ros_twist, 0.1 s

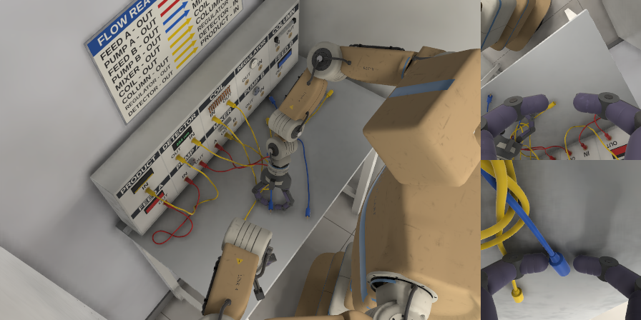R 380 -88 0, 2 41 -91, -100 5 0, 22, tips 0 -20 130, 0 19 130. L 334 181 231, 9 -11 -99, 77 64 0, 22, tips 0 20 130, 0 -19 131. Base. Camera 134 492 1390, 25 -44 -86, -93 -35 -9

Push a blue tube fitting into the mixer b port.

right_twist: {linear: {x: 0.000, y: 0.000, z: 0.000}, angular: {x: 0.00, y: 0.00, z: 0.00}}
right_gripper: {position: 0.020}
right_thumb: {thumb_x: 0.000, thumb_y: 0.026, thumb_z: 0.000}
right_index: {index_x: 0.000, index_y: -0.022, index_z: 0.009}
left_twist: {linear: {x: 0.000, y: 0.000, z: 0.000}, angular: {x: 0.00, y: 0.00, z: 0.00}}
left_gripper: {position: 0.022}
left_thumb: {thumb_x: 0.000, thumb_y: 0.000, thumb_z: 0.000}
left_index: {index_x: 0.000, index_y: 0.000, index_z: 0.000}
cmd_vel: {linear: {x: 0.000, y: 0.000}, angular: {z: 0.00}}
